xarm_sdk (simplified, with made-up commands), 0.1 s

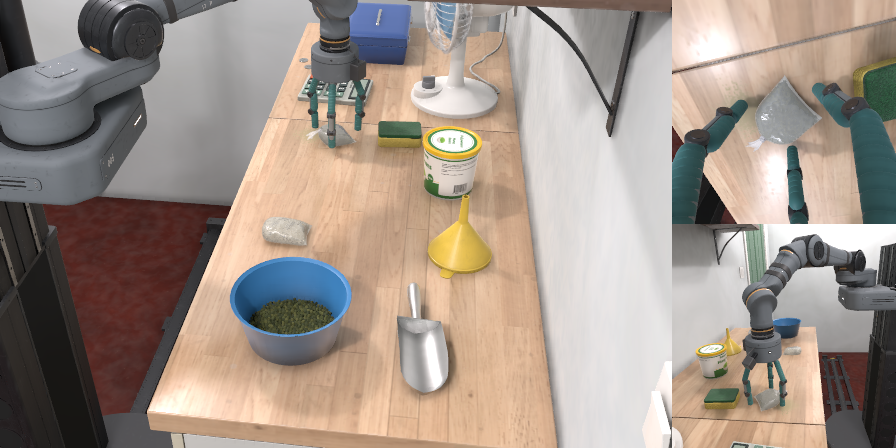R 442 521 21, 0 0 -100, 87 50 0, 96. Camera 622 -1028 881, -9 81 -58, 99 11 0
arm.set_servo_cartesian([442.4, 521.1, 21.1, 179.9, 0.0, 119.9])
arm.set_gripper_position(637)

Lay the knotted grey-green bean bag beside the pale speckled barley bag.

arm.set_servo_cartesian([442.1, 520.9, 18.3, 179.9, 0.0, 119.9])
arm.set_gripper_position(402)
